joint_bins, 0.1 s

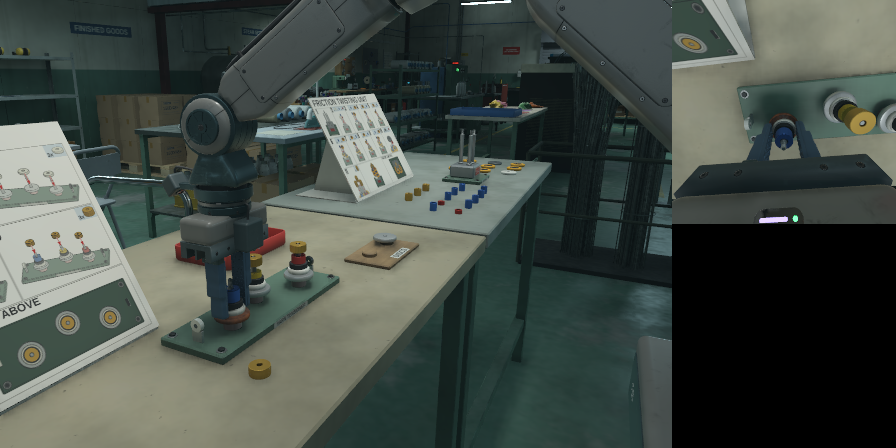R joints -1 41 6 87 -5 53 10, 633 52 47, -1 0 -100, -2 -100 0, 33. Torso joints 493. Base. Camera 232 543 326, 44 -86 -27, -89 -46 0

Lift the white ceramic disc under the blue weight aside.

128 126 128 127 128 131 128 0 128 128 128 128
